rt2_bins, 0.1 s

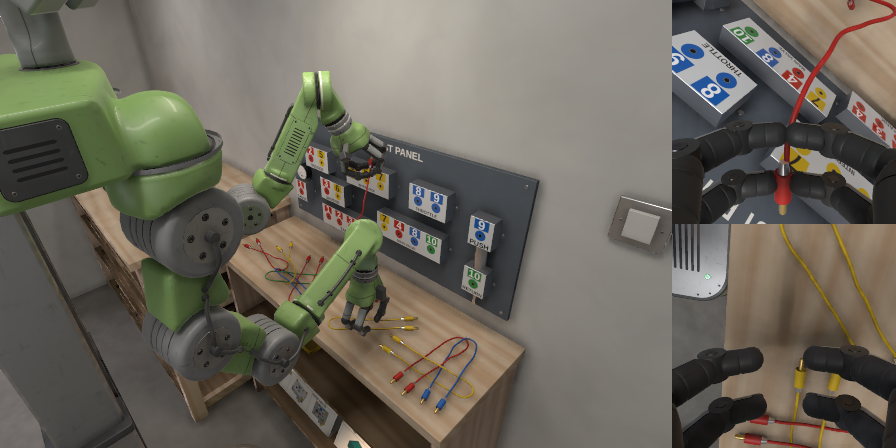R 454 -137 81, -1 0 -100, 98 19 -1, 25, tips 18 -20 130, 18 20 131, -18 20 131, -18 -20 131. L 620 -1 390, 49 -16 -86, -48 77 -42, 0, tips 19 8 130, 18 -5 131, -18 -11 129, -18 11 129. Base. Camera -50 -664 805, 54 67 -51, 75 -66 -6

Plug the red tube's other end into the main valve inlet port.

0 131 131 129 128 128 128 205 128 128 128 128 128 128 128 128 128 128 128 128 123 149 106 132 139 135 255 128 128 128 128 128 128 128 128 128 128 128 128 128 128 128
